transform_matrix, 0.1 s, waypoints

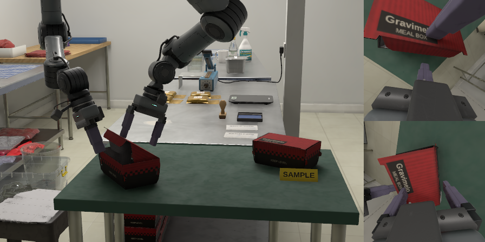R 174 -41 122, -39 4 -92, 92 -9 -39, 94. L 44 -34 111, 18 -35 -92, -9 -94 34, 0. Base. Camera -600 -1349 551, 56 79 -24, 81 -58 -1
right matrix: 0.102 0.916 -0.387 0.174 0.995 -0.094 0.040 -0.041 0.000 -0.389 -0.921 0.122; gripper: 0.094
left matrix: 0.980 -0.094 0.177 0.044 -0.027 -0.937 -0.348 -0.034 0.198 0.336 -0.921 0.111; gripper: 0.000
base: 0.000 0.000 0.000

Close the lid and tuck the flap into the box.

right matrix: 0.102 0.916 -0.387 0.163 0.995 -0.094 0.041 -0.039 0.001 -0.389 -0.921 0.107
left matrix: 0.980 -0.093 0.174 0.047 -0.027 -0.937 -0.350 -0.034 0.195 0.338 -0.921 0.111
base: 0.000 0.000 -0.001
